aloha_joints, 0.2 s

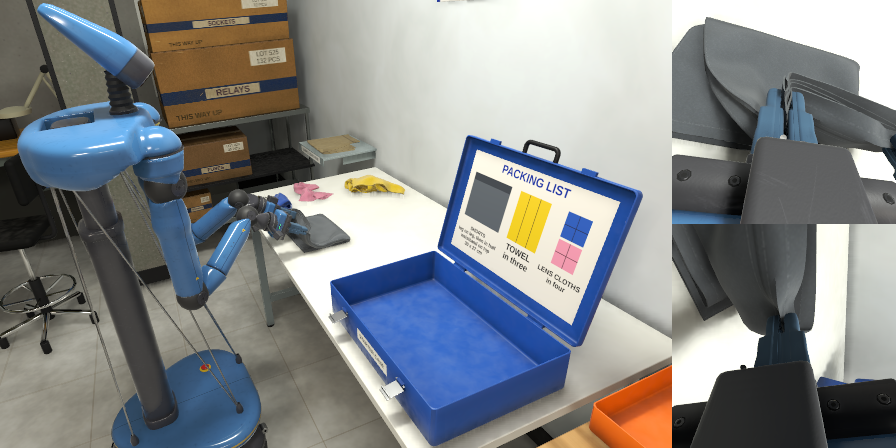R joints -31 -6 130 -28 -69 -63, 519 -69 99, 87 0 -49, 49 0 87, 3. L joints -29 -4 130 -24 -69 29, 530 64 111, 87 -5 -48, 0 -99 11, 8. Torso joints 562. Base. Camera -8 -1518 850, 38 82 -43, 89 -45 -7
[-0.503, -0.068, 2.268, -0.414, -1.206, 0.509, 0.08, -0.538, -0.101, 2.262, -0.495, -1.209, -1.104, 0.03, 0.562, 0.000, 0.000, 0.000]

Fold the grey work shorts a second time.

[-0.544, -0.157, 2.235, -0.528, -1.049, 0.619, 0.07, -0.571, -0.185, 2.220, -0.598, -1.048, -0.986, 0.05, 0.562, 0.000, 0.000, 0.000]
